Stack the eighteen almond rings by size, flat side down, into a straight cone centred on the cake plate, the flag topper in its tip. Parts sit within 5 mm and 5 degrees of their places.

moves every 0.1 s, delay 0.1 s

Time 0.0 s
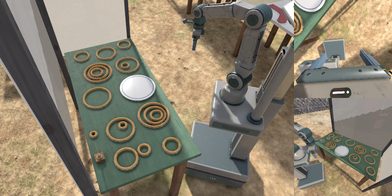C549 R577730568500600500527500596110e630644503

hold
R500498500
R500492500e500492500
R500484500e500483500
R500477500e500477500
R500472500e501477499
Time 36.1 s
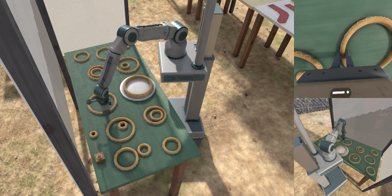C549 R429804485497599510463489592016e471684528

R500483501e501489505
R500479501e502486506
R500481501e502487505
R500486500e502491502
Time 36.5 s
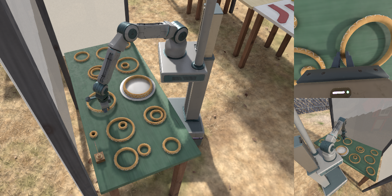C549 R429797485496599510463489592016e472679530

R500492500e501495501
hold
R500499500
hold
R500499500501500501500
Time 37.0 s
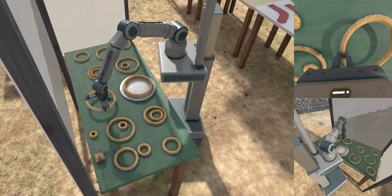C549 R429795485497599510463489592016e472678530

hold
hold
hold
R504491503
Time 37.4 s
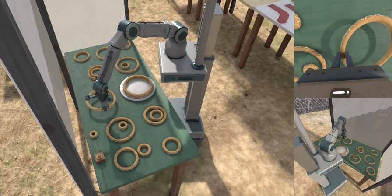C549 R429795485496599511463488592016e472677530

R510481506
R521474513501500499500
R532476519
R541480525
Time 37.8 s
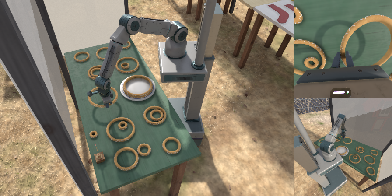C549 R437787490497599511463488592016e476666533

R546484528502500499500
R549488530502500498500
R550492529502500498500
R550496530502500498500
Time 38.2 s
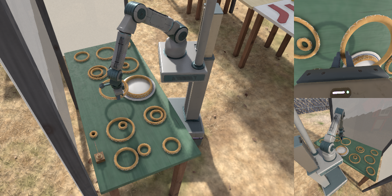C549 R456782501498599512463488592016e485652537

R550499530
R550503530502500498500e518483502
R549506529e517487498
R545510527502500499500e515493493
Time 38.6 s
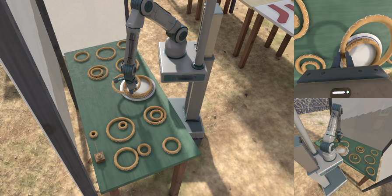C549 R476783513500599514463487592016e493644537

R539513524502500499500e514498487
R529515518
R519514512
R510511506
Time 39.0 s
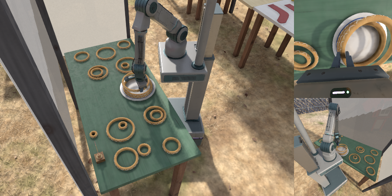C549 R489788521501599515463486592016e498645531

R504507502
hold
hold
hold
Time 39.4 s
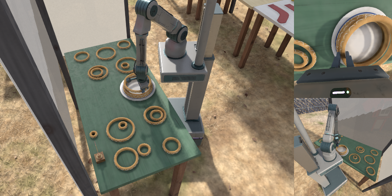C549 R490790521501599516463486592016e498646529

R500506500501500501500
R500512500502500502500
R500512500502499502500
R500507500
hold
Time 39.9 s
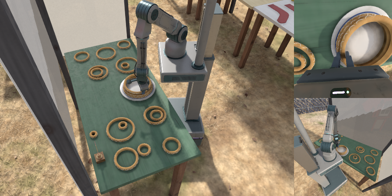C549 R490794521499598517463484591016e499650524

R500501500500500500511
hold
hold
hold
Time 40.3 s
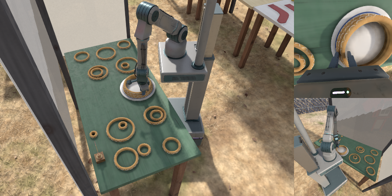C549 R490795521499598517462484591027e499650524

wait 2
R498490501
R493479503
R480473508
R468474516499501501500
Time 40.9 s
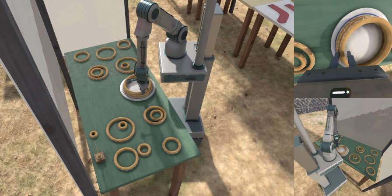C549 R488789522499598517462484591027e498645531

R462476527
R464477538499500501500
R469481546498500500500
R473486551498500501500
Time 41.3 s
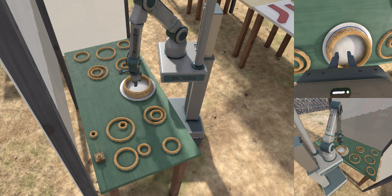C549 R474780534498599516463485592027e494638549

R479492555
R485496557499500501500
R490502559
R494508559499500501500
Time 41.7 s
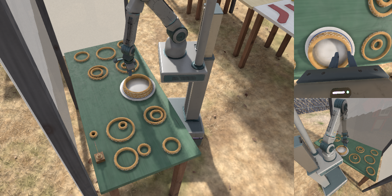C549 R466777556497599513464487592027e492635563

R499516557499500501500
R502524552499500501500
R504532542
R504536531499500501500
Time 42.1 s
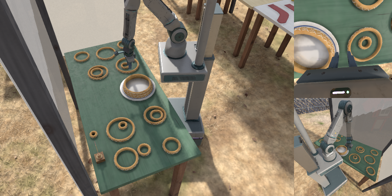C549 R466784578496599511464488592027e483641568

R502533518
R501526510
R500516504
R500508501
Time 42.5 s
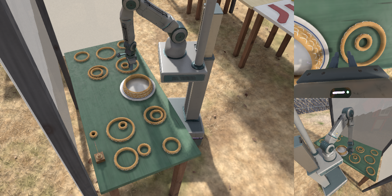C549 R467797585496599510464489592027e474653561

R500503500
hold
hold
hold
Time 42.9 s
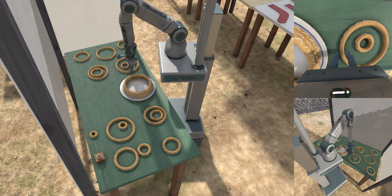C549 R467798585495599510464489592027e473654560

R500505500e497506493
R500510499500500499500e493512490
R500514499e491516489
R499514500e491516490
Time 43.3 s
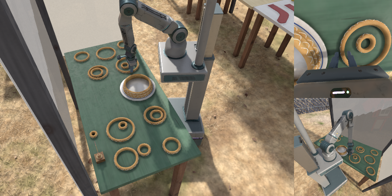C549 R467801585496599510464489592027e471658557

R500511500e494513493
R500507500e496508495
Re498503498
hold
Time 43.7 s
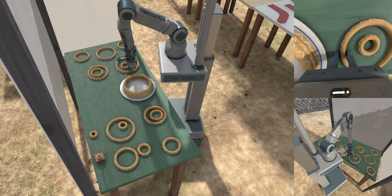C549 R467804585496599510464489593027e469661555

hold
hold
hold
R500501500501500500496
hold
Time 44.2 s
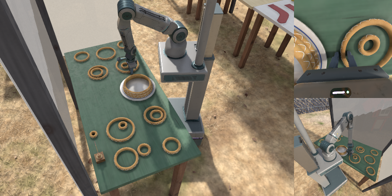C549 R467804585496599510464489592026e469661555

hold
R500500501500500500496
hold
R500500500500500500496
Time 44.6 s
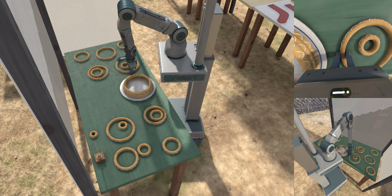C549 R467804585496599511464489592019e469661555

hold
R500500500500500500496
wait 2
R500499500
R500495500
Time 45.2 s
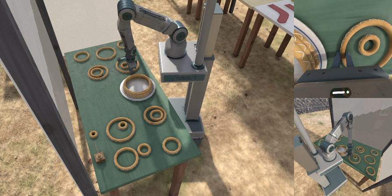C549 R467804585496599511463489592016e469661555

R500490500
R500483501
R500479500
R500481500
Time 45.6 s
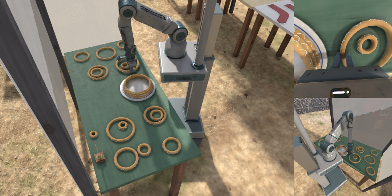C549 R467799585496599511464489592016e473654559

R500486500
R500492500
hold
hold
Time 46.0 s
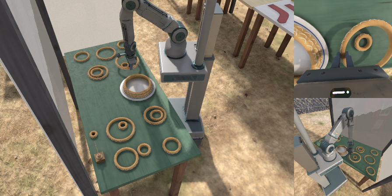C549 R467795585496599510464489592016e476650563

hold
hold
R501490497
R502480491
R506473480
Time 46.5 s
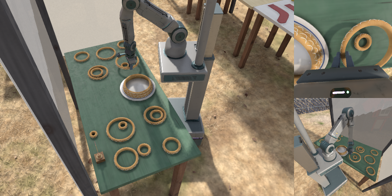C549 R467792584497599510464489592016e479646565

R509474468
R513477457
R515481451
R517486449
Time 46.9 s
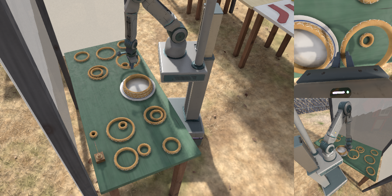C549 R471782571496599511464489592016e490637561

R517490448
R518494447
R518497447
R519500447
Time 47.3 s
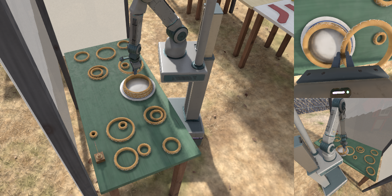C549 R478779549496599511464488592016e498634550

R520504448
R519508452
R517512459500500499500
R512515471
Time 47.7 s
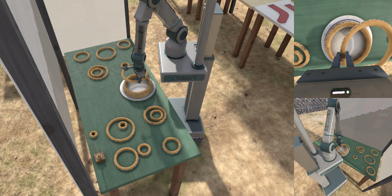C549 R486781529496599511464488592016e503638537

R507515482
R504511491
R501506496
hold
